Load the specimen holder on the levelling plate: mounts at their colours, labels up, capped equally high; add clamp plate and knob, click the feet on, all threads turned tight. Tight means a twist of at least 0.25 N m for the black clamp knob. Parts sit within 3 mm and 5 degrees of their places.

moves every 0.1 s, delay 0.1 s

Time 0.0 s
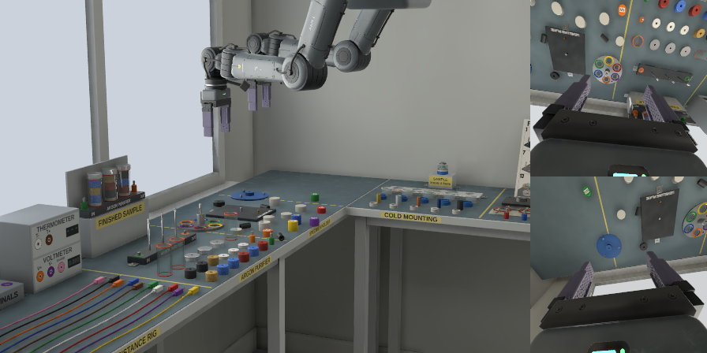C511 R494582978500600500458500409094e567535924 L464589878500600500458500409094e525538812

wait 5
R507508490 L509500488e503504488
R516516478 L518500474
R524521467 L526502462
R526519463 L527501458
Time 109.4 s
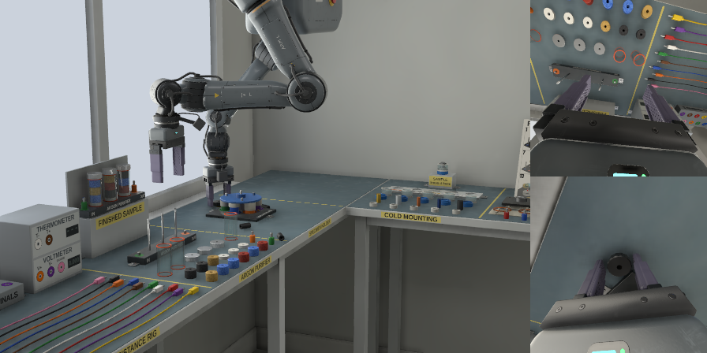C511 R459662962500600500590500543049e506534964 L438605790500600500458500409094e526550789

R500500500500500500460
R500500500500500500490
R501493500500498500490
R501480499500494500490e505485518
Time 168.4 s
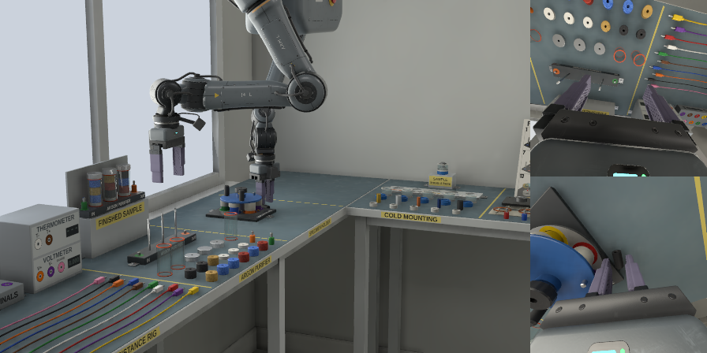C511 R499658949500600500573500569026e520521979 L438605790500600500458500409094e526549789

R499505500
hold
R500500500
hold
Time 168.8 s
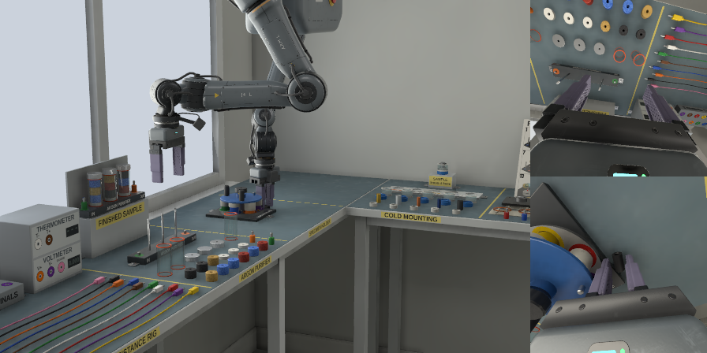C511 R499661949500600500573500568026e519523978 L438605790500600500458500409094e526549789

R500500500500500500497
hold
hold
hold
R500500500500500500497
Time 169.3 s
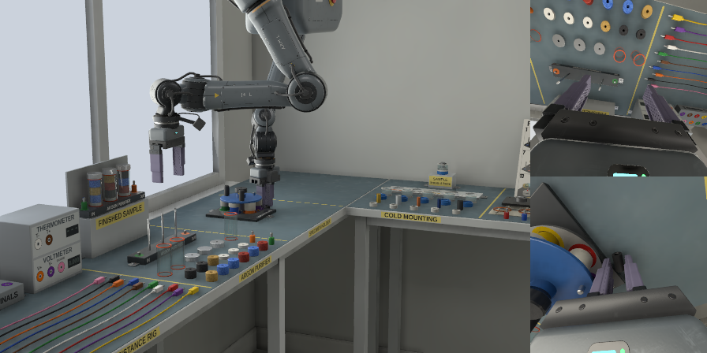C511 R499661949500600500573500568023e519523978 L438605790500600500458500409094e526549789

hold
R500500500500500500497
hold
R500500500500500500497
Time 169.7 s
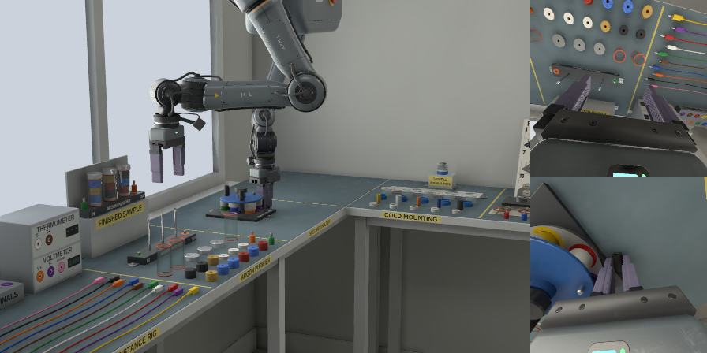C511 R499661949500600500573500568017e519523978 L438605790500600500458500409094e526549789

hold
R500500500500500500497
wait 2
R502498505
R504497509
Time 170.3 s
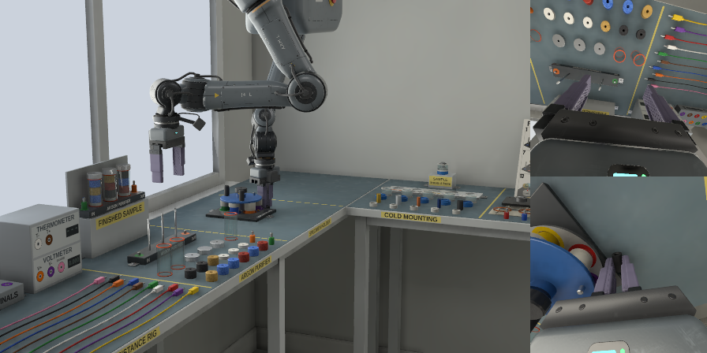C511 R499660950500600500573500568015e520523978 L438605790500600500458500409094e526549789

R505499511
R505502509
R503502505
R501501502
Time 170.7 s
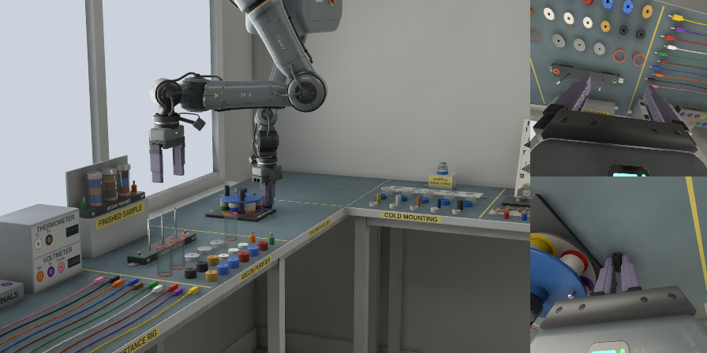C511 R501660953500600500573500569015e521522979 L438605790500600500458500409094e526549789

hold
hold
R500500500500500500512
hold
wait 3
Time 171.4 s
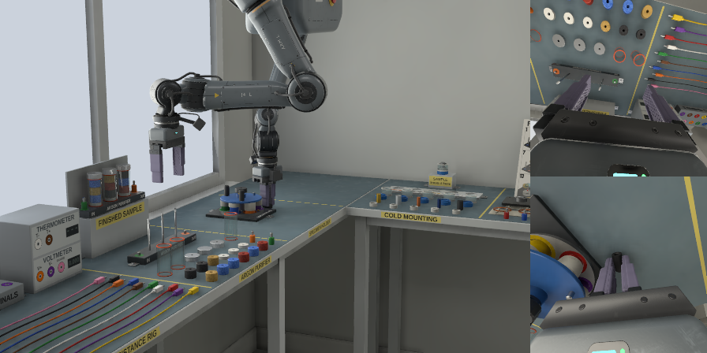C511 R501661954500600500573500568019e521522979 L438605790500600500458500409094e526549789

hold
R500500500501500501500
R500501499506500506500e512504499
R501501499511500511500
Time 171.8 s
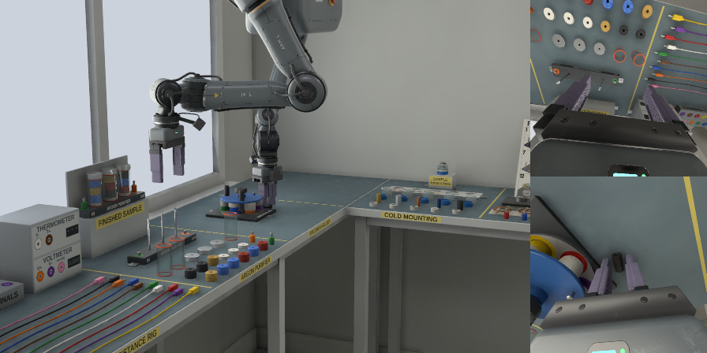C511 R500661954496600504573500569027e523523979 L437605790500600500458500409094e526549789

R503501498516500515500e520512495
R501501498518500517500e520518490
R502501498514500513500
R502501499510500509500e508514488
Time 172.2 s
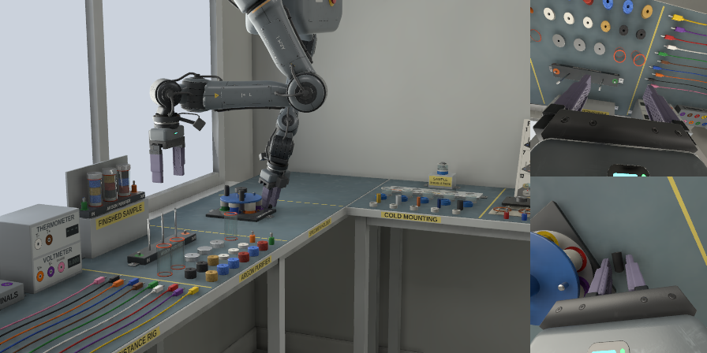C511 R502661953477594524573500568027e530527977 L438605790500600500458500409094e526550788

R499501501506500506500
R501501499
hold
hold
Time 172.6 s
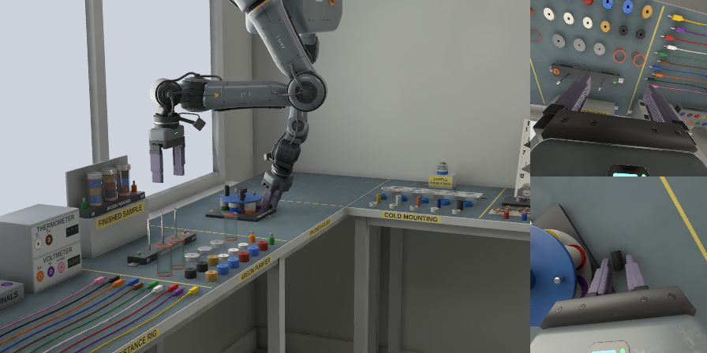C511 R501661953471590531573500569027e532531973 L438605790500600500458500409094e526549789

R500500500500500500494
R500500500
hold
hold
R500500500500500500494
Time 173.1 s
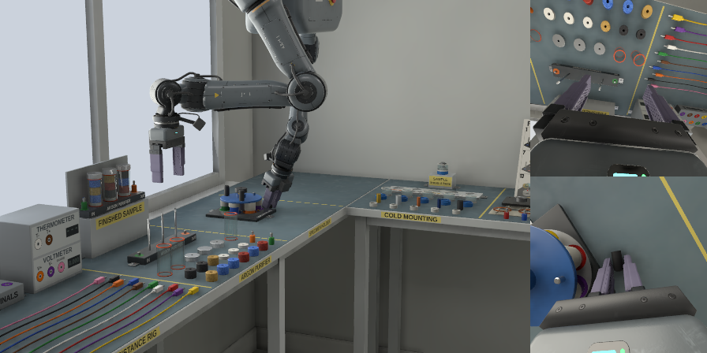C511 R501661953471590531573500569021e532531973 L438605790500600500458500409094e526549789

hold
R500500500500500500494
hold
R500498500500500500494
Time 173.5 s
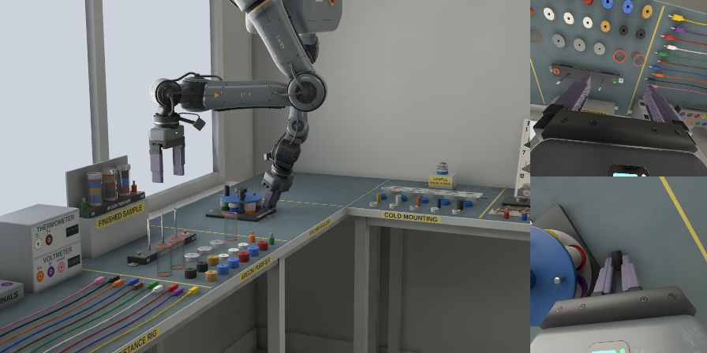C511 R501661953471590531573500569016e532531973 L438605790500600500458500409094e526549789

R500487500499501499500
R501476500498504498500
R502478500493514495500
R503486498488524492500
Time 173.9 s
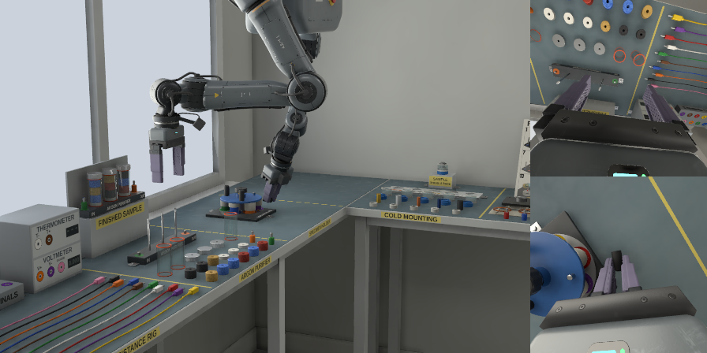C511 R502655953475592530577500564016e534527977 L438605790500600500458500409094e526549789

R503489496485528491500
R503490496484529492500
R504490497483529494500
R502491495482529496500
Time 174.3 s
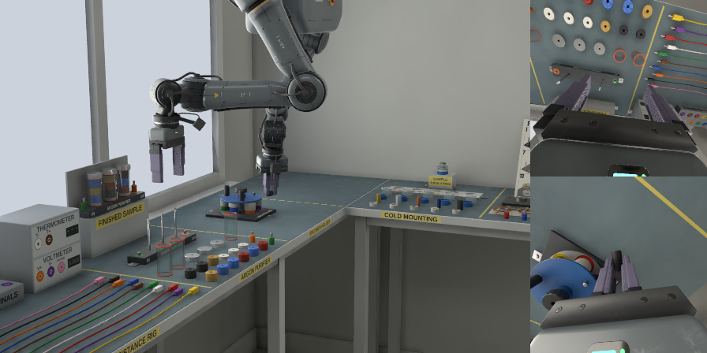C511 R503650951495599514596501527016e540522980 L438605790500600500458500409094e526549789

R501491494482529498500e507490506
R499491494482529500500e509489506
R497491494482529503500
R497492494483528504500
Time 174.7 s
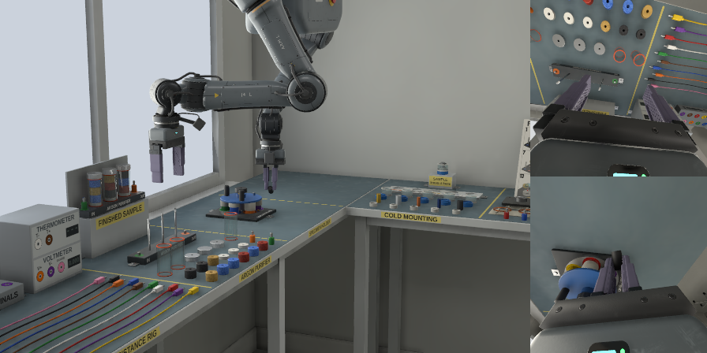C511 R503645949498599488598500483016e543518983 L437605790500600500458500409094e526549789

R495491493484528506500
R492489493484529508500
R492489493485529510500
R491490492487528512500
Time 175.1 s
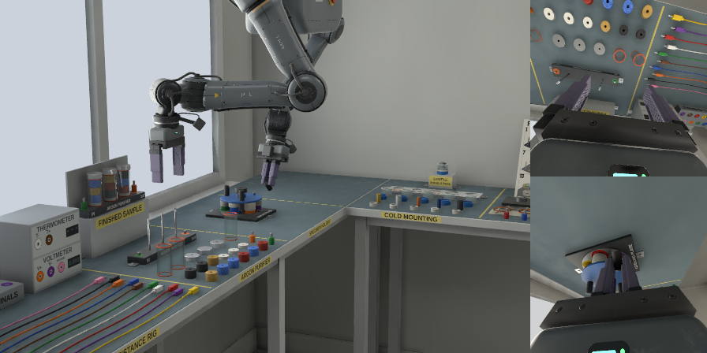C511 R500641946478592469581500442016e552513984 L438605790500600500458500409094e526549789

R489492490488528514500
R488494490489529515500
R488496492491529516500
R488498493493529516500
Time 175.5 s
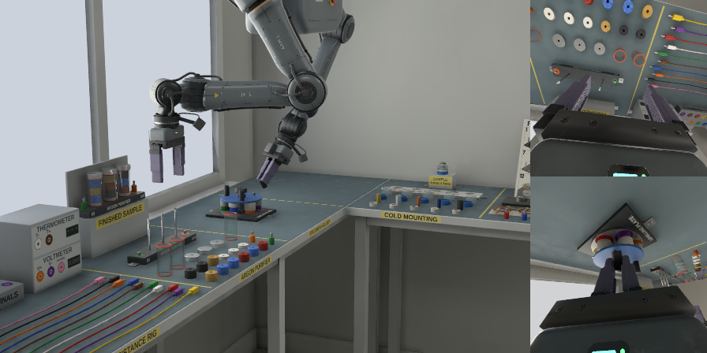C511 R495638942446579469549500413016e560514981 L438605790500600500458500409094e526549789

R490499495495529517500e512529476
R491499497497529518500
R493501498499529518500
R494503498501529517500
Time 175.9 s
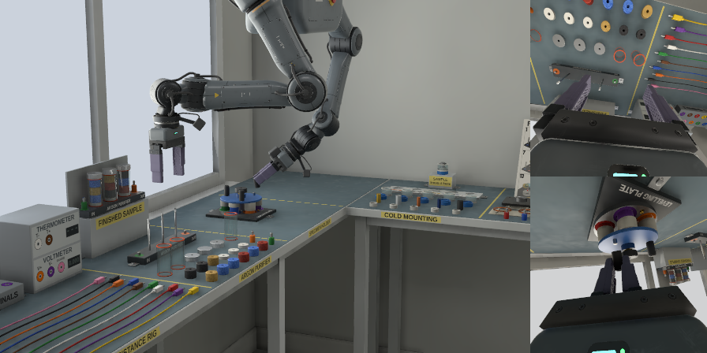C511 R491637941420559493508499400016e566525971 L438605790500600500458500409094e526549789

R497505500502524514500
R499507501502518510500
R500505502502510505500
hold
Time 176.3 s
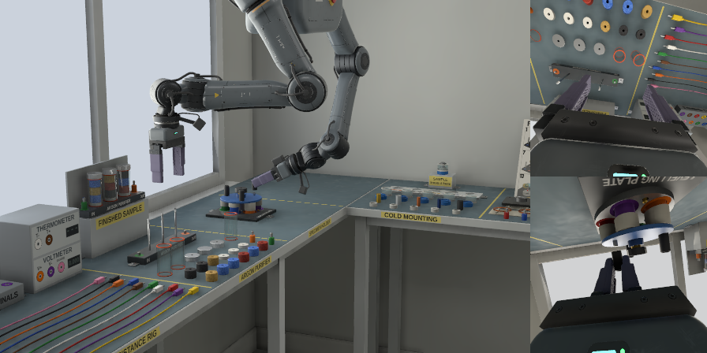C511 R490639941412543521476499403016e570541952 L438605790500600500458500409094e526549789

hold
R499502500500500500500
R498504499
R498505500
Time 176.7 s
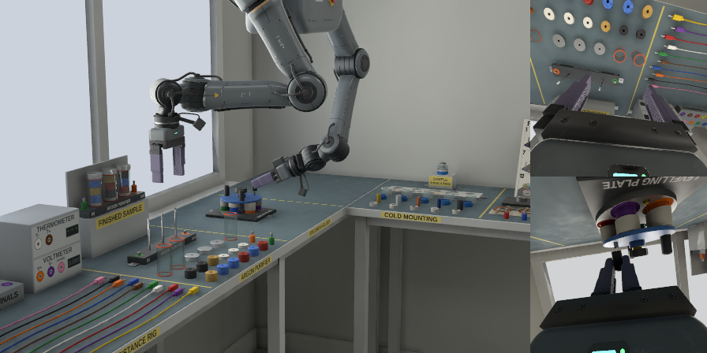C511 R489640941412543523475500403016e570543949 L438605790500600500458500409094e526549789

R499506500
R500507500
R501507500500500500500
R500507500
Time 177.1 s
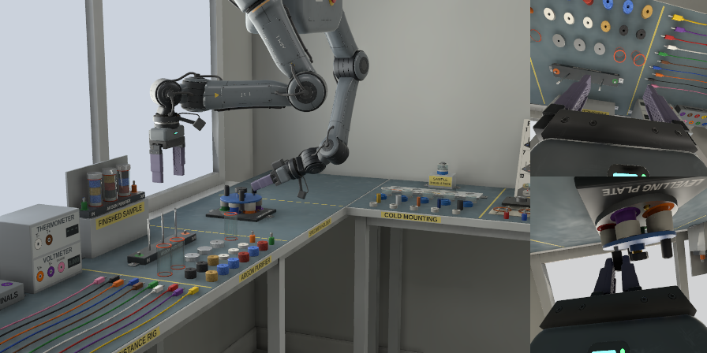C511 R489641941412541523475500403016e569544947 L438605790500600500458500409094e526549789

hold
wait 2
R500500500500500500511
hold
hold
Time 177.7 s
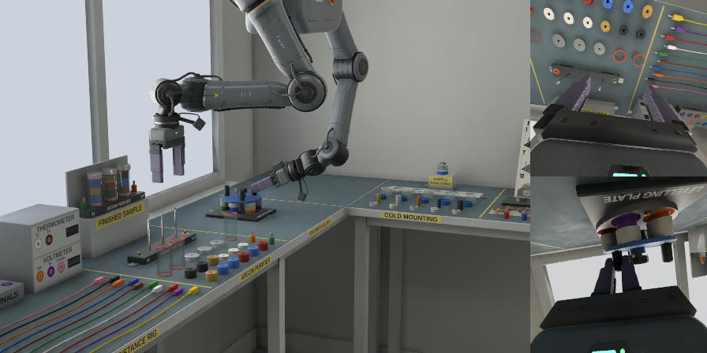C511 R489643941412542523475500403016e568545946 L438605790500600500458500409094e526549789

hold
hold
hold
R500492500
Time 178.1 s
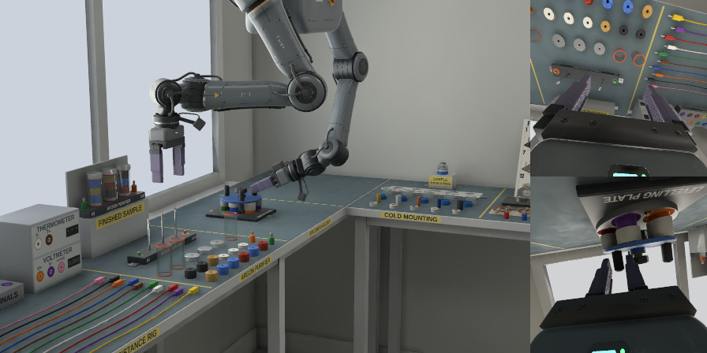C511 R489643941412542523475500403027e568545946 L438605790500600500458500409094e526549789

R500477500
R501474501498500493500e507476532
R502482501495500482500
R501491500493500474500
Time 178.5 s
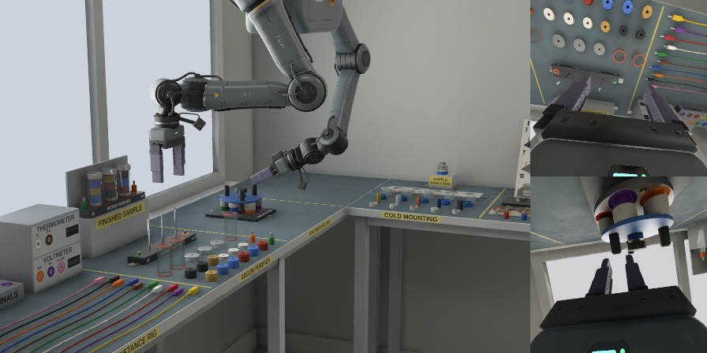C511 R490635941416550522475500403027e571539954 L438605790500600500458500409094e526549789

R500498499492500469500
R499501498492499470500
R499502500492500473500e482480526
R499503500493500475500
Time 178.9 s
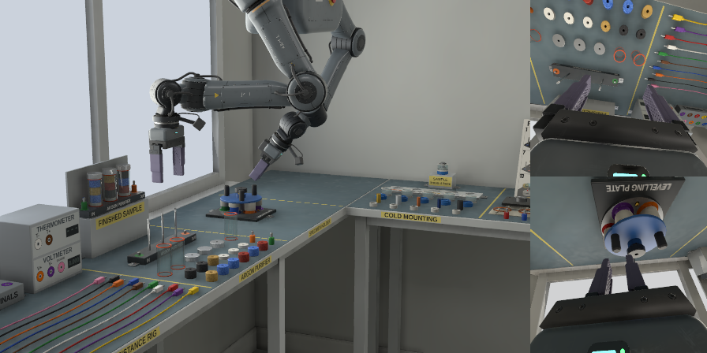C511 R490634940446583514475500403027e568525970 L438605790500600500458500409094e526549789

R499503501494500477500
R499504500494500478500
R500504500494500479500
R500505501495501480500
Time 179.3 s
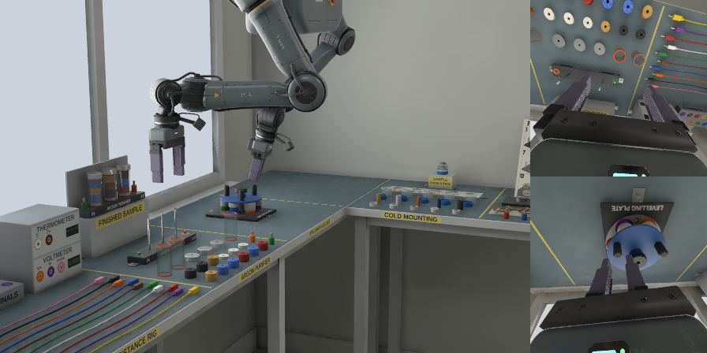C511 R489635941477597506476500403027e560523976 L438605790500600500458500409094e526549789

R501507501495501481500
R500507499496501486500
hold
hold
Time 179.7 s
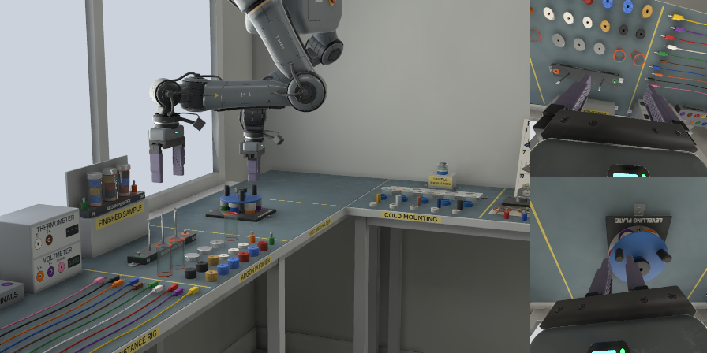C511 R490637941499600501475501403027e549530973 L437605790500600500458500409094e526549789

R500501500499500499500
hold
hold
R501500499500500500473
